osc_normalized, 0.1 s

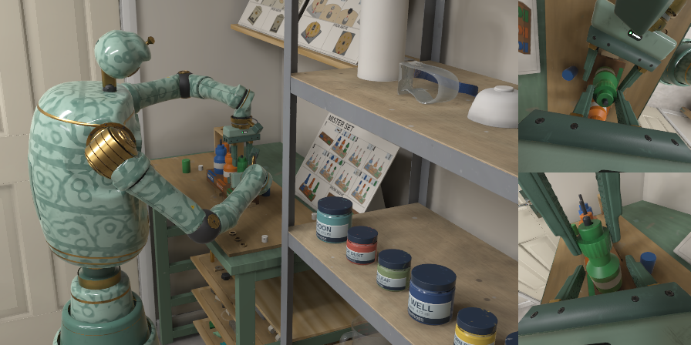R 470 182 91, -4 94 -34, 100 4 0, 74. L 470 184 151, 0 0 -100, -98 -22 0, 38. Base. Camera 102 -1835 873, 19 92 -35, 98 -21 0

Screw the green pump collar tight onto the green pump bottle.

[0.000, 0.000, 0.000, 0.000, 0.000, 0.000, -0.34, 0.001, 0.000, -0.007, 0.000, 0.000, 0.000, 0.46, 0.000, 0.000, 0.000]
